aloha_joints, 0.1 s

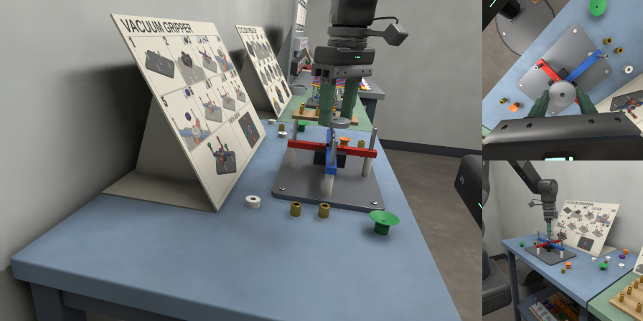R joints -21 27 105 0 49 -126, 444 75 115, 0 0 -100, 55 84 0, 53. Torso joints 469. Camera 426 703 257, 27 -89 -36, -95 -31 5
[-0.360, 0.470, 1.827, 0.000, 0.848, -2.201, 0.48, 0.469]

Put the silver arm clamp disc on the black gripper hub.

[-0.360, 0.468, 1.834, -0.003, 0.836, -2.208, 0.41, 0.469]
